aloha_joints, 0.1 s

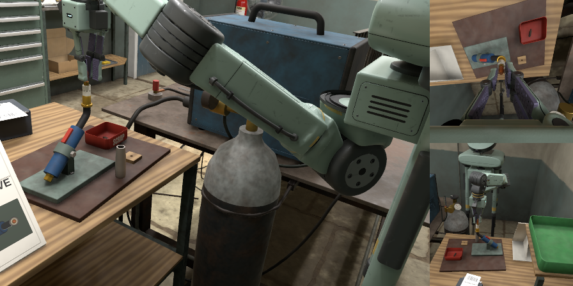R joints -50 120 84 70 63 104 -21, 778 99 253, 0 0 -100, -7 -100 0, 15. Torso joints 612. Camera 126 675 502, 43 -80 -42, -84 -52 12
[-0.876, 2.094, 1.474, 1.225, 1.100, 1.819, -0.369, 0.12, 0.612]

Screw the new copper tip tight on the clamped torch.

[-0.870, 2.101, 1.483, 1.224, 1.093, 1.816, -0.872, 0.12, 0.612]
